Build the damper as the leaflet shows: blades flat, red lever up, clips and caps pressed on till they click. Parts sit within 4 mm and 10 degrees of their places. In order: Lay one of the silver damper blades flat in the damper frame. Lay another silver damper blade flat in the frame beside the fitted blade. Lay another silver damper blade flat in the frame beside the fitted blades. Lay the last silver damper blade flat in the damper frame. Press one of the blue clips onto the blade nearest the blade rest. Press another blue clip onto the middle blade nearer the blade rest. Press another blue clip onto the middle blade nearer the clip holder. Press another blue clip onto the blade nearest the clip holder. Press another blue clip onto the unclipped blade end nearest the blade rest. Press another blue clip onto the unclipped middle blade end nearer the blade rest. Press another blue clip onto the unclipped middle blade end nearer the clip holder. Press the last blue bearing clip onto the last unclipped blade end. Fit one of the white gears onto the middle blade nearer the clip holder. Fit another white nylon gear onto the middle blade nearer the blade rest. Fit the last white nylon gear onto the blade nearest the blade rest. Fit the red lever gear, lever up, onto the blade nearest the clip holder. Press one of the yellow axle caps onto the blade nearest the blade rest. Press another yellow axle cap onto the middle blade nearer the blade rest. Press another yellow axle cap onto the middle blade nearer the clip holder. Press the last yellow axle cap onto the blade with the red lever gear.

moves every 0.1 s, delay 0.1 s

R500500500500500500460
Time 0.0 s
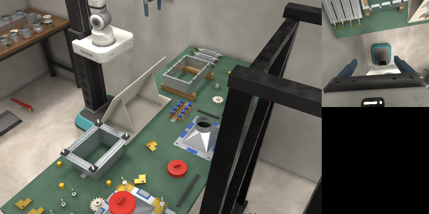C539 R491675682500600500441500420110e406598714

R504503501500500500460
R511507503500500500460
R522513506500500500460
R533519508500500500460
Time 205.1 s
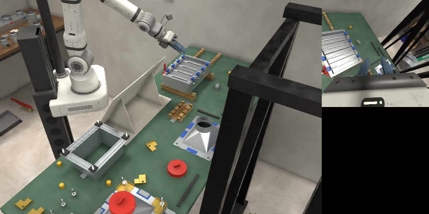C539 R529682573574567497543449426034e404598584

R483500456482495505500
R481501455482496506500
R479501455482496507500
R476502454482496507500
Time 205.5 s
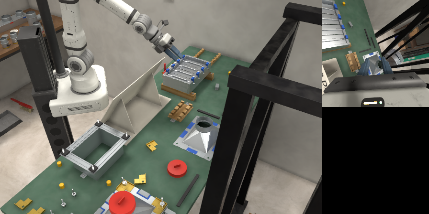C539 R523682556571569486552436443034e401598584

R473502453482497507500
R470502453482498507500
R467502453482498508500
R465503453483498509500
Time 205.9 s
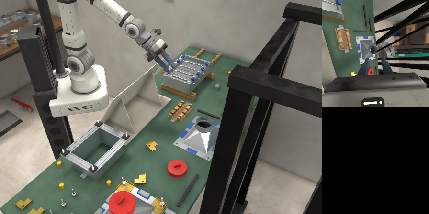C539 R512682537565570471561429464034e398598585

R462503454483498509500
R460504455484499509500
R457504457485499510500
R456505458485499511500
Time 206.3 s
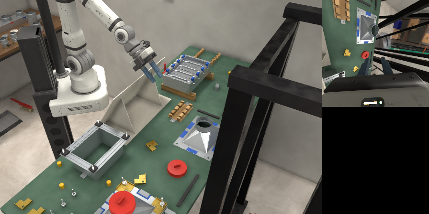C539 R495684515556569454572432486034e395598588

R454506460486499511500
R453506463488499510500
R451508466490500511500
R450509468491500511500
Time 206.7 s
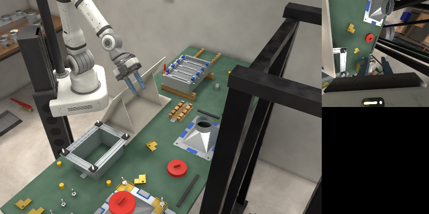C539 R478687500548567443581441500034e395598589

R449511470492499511500
R449513472493499512500
R449514474495499512500
R452515477497498511500
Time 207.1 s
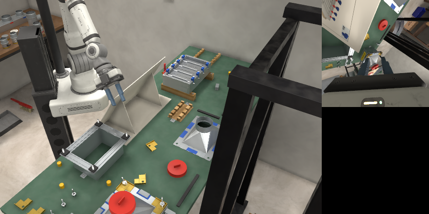C539 R457692487538567436589456508034e397598589

R453516480498497511500
R452518482500497511500
R451521483501496511500
R450524484502495512500
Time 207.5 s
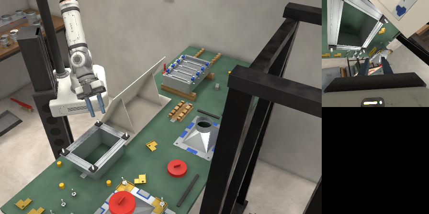C539 R434701476529570435595473514034e400598581

R450526485503493512500
R451527486504492511500
R452529488505491511500
R453530489505489510500
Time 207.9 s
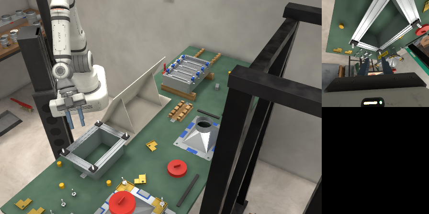C539 R416710470525577440596487523034e399599570

R454531491506488509500
R457531492506488508500
R464529494505489507500
R477523496503492505500
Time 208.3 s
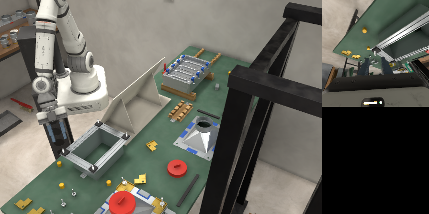C539 R396724466523584451592497539034e393603554

R489518498
R496513499500499501500
R499508500
hold
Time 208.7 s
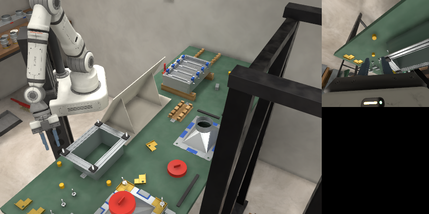C539 R389733464523586455589500546034e389607544

R501501501
hold
R500500500
hold
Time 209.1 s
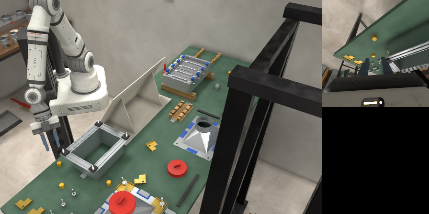C539 R389733464523586455589500546034e389607544

hold
R501506500
R501513500
R501520500
R501523501
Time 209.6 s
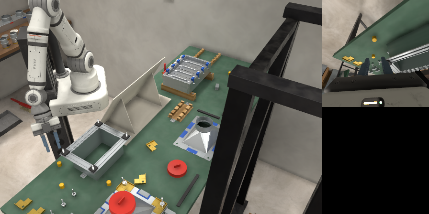C539 R390737464523586455589500546034e388609540

R500526501
R500526500
R500522499
R500516500
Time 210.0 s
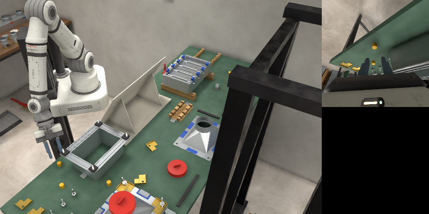C539 R390748465523587455589500546034e386615531

R500511500
R500507500
hold
hold
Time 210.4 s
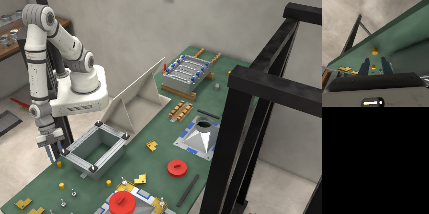C539 R390752464523586455589500546034e385617528

hold
hold
hold
R500507500
R500515501
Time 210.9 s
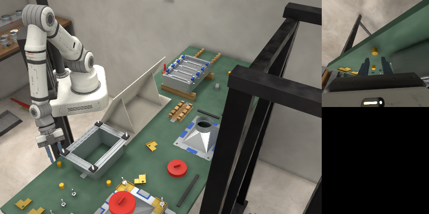C539 R390752465523587455589500546034e385617528

R500518501
R500515501
R500508500
hold
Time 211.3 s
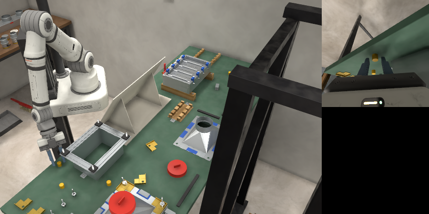C539 R390759465523587455589500546034e384621523

R500500500
R500500500500500500466
hold
hold
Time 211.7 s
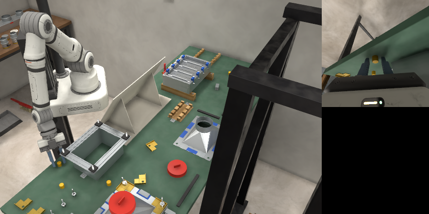C539 R390760465523587455589500546032e384622522

hold
hold
hold
hold
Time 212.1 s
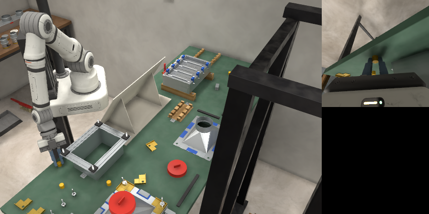C539 R390760465523587455589500546017e384622522

hold
R501492500
R501484500
R500476501
R500471501
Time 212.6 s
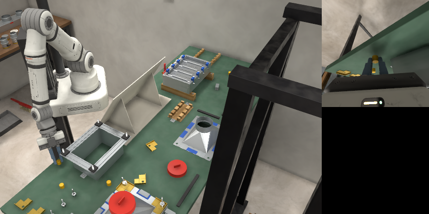C539 R390753465523586455589500546017e385617527

R500469501
R500469501
R500469500
R500469500
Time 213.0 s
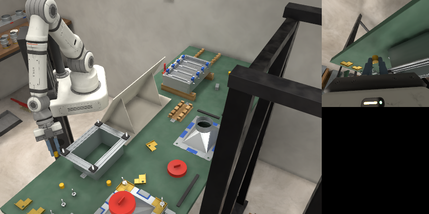C539 R390740465523586455589500546017e388610539

R500475500
R501481500
R502484500
R506483501500502498500
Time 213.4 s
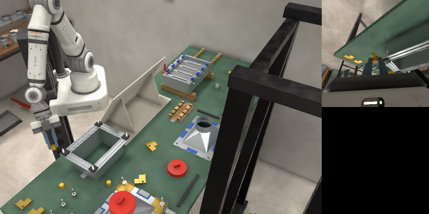C539 R390732465523586455589500546017e389607545

R518479504499506495500
R531475506499510491500
R541473508499512488500
R546474510498513486500
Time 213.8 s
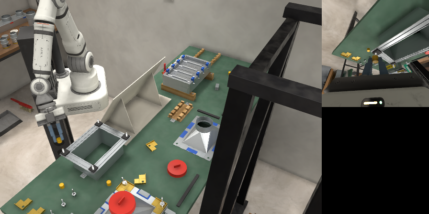C539 R402721468527583451594490534017e395602557

R548476510498513485500
R550476511498512485500
R551476512499510484500
R552476513500509483500
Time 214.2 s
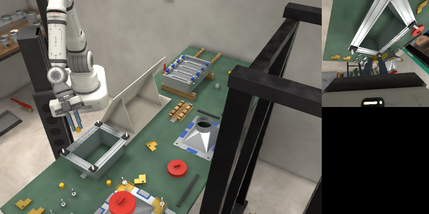C539 R420712472533576444594472518017e399600567

R552477514500509483500
R552478516501508484500
R552479518502506483500
R552480519503505483500
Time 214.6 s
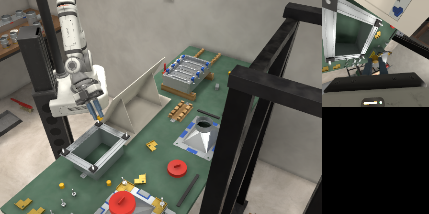C539 R443702479543568440586450506017e400598579

R552481520505505483500
R552482521506504483500
R551483523507504484500
R551484524508503484500
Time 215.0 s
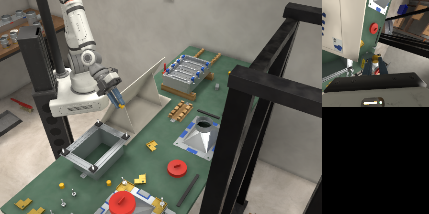C539 R467693490555560442570429493017e399598586

R551485527509503484500
R549487529510503484500
R547489531512503485500
R546490532513502486500
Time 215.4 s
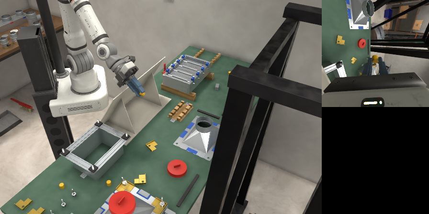C539 R488687503565555448551417477017e398598586

R544492533514502487500
R541494534515502487500
R538495536515503487500
R536496537515503488500
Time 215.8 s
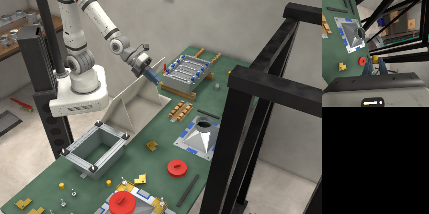C539 R503684516573553456536416459017e399598585

R534497539516502490500
R533498540516502490500
R531500541517503491500
R528501543517503491500
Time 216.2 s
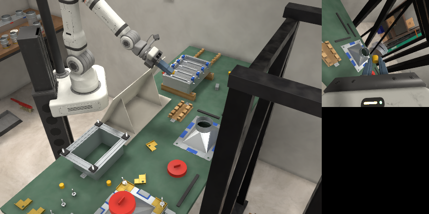C539 R517683533578551464521424438017e401598584

R526501544517503492500
R524503545518503493500
R521505547518503493500
R519507550518504494500
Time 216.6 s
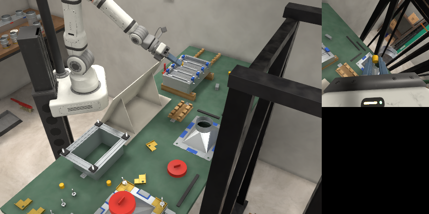C539 R527684552582550473510442419017e406598583

R515509552518504495500
R513511554518505496500
R509514555517505497500
R505517555516505498500
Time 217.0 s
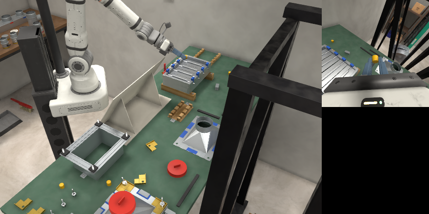C539 R533689575584551480500465406017e411599585

R501519554514505499500
R497521553512505500500
R493523552511505501500
R491524550509505501500
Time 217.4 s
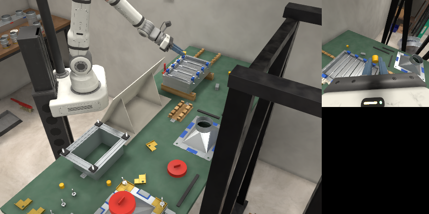C539 R531699601582555484490486402017e420601591

R488524549507505502500
R486525548505504502500
R483526548503504501500
R482525547502504501500
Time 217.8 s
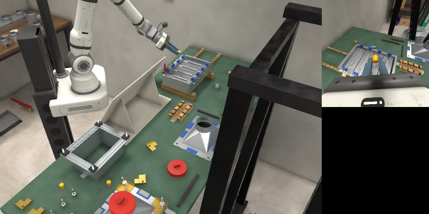C539 R526708619580557483484492402017e426603598

R482525547501505501500
R482525546500506500500
R483525546500507498500
R484525546500509498500
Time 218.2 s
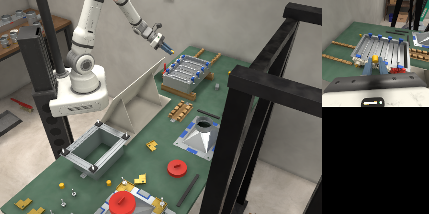C539 R517720641578557475474493404017e433610618

R485525546500511497500
R486525545501512495500
R492525540501513495500
R499524532501513495500
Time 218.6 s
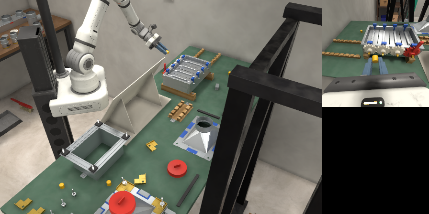C539 R511731660576553461457496410017e437623639

R510519517501510496500
R518512503501507497500
R520505493
R518502490501501499500
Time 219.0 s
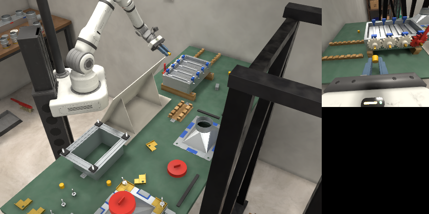C539 R516737664573550453446499416017e441632647

R513500492
R508500494500500500500
hold
hold
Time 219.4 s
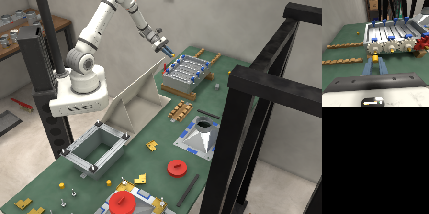C539 R521737661573550453446500416017e445633645

R500499500
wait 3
R503505497
R506510494
R508510494
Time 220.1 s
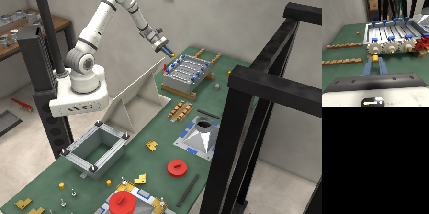C539 R522738660573550453446500416017e446634645

R507506495
R507502495
R508501494
R509500493
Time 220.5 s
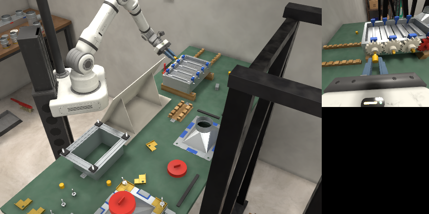C539 R525741658573550453446500416017e449635644

R510500493
R510499493
R510499493
R510499492
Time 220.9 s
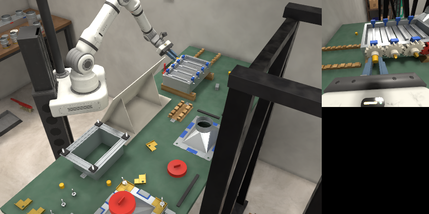C539 R528741656573551454446500416017e451635643

hold
R510500492499501499500
hold
hold
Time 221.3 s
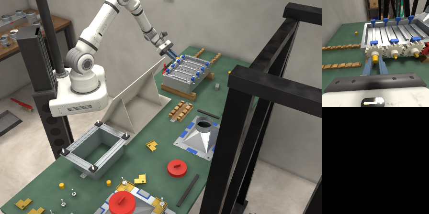C539 R528741656572551454446500416017e451635643

R507500495
R503500497
R500500499
R497500501
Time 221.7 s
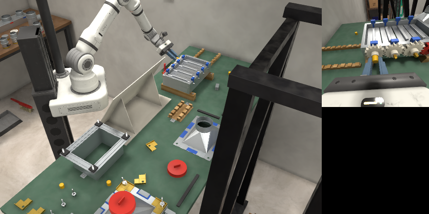C539 R528741656572551453446500416017e450635643

R497500502
hold
R498499501
hold
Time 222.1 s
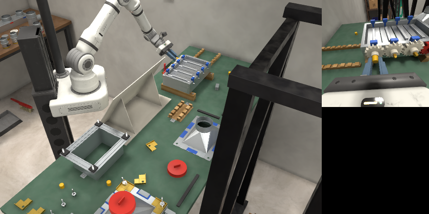C539 R527741656573550453446500416017e450635644

hold
R498499501500500500510
R498499501500500500509
hold
hold
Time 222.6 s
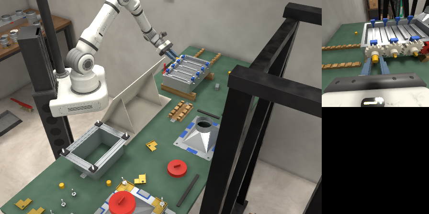C539 R527741657573550453446500416026e450635644

R499499501
R494496504
R487490508500500500508
R477482513501499500500
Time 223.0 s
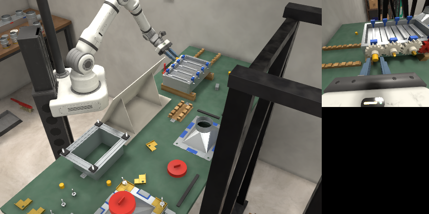C539 R524739658573550453446500416026e448634644

R471476515501498501500
R472472507503495502500
R479470495505491504500
R490468478506488505500
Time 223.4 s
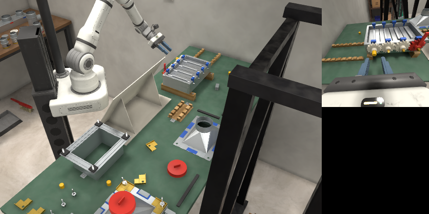C539 R513728661575554461453502412034e437622637

R498469466508486506500
R504472459509487505500
R507475455508488504500
R509477453507491503500
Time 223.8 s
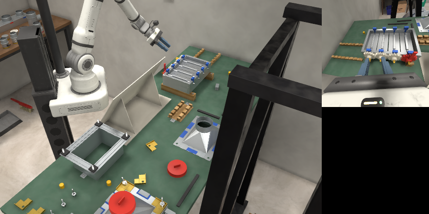C539 R514715644576563483471510405034e428607613

R510478452507493502500
R511478452506495501500
R512479451505496501500
R513480451504497500500
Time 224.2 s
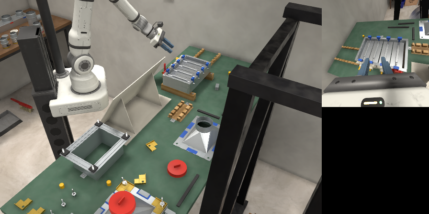C539 R519707626575566495478518404034e421602599

R512481449503498500500
R510483448502499500500
R508484447502500501500
R505487447
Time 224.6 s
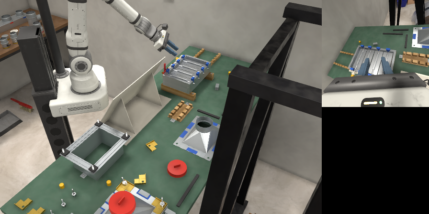C539 R524699604575567501481522404034e413599589

R502489446500500502500
R499492445499500503500
R497495443499501504500
R494498443499502505500
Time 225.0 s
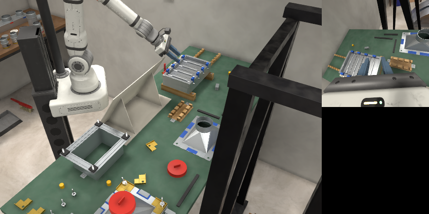C539 R525695581572570501481521404034e408599585

R490500444499502506500
R487502445499501507500
R484504445500501508500
R481506446500502509500
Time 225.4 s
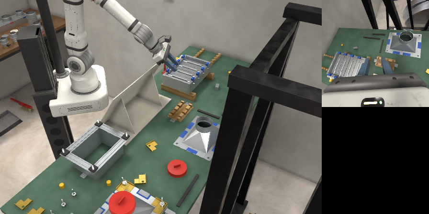C539 R520695554564577500477519404034e409599581

R478507448500502510500
R475508450500502510500
R472509451501503511500
R470510452502503511500
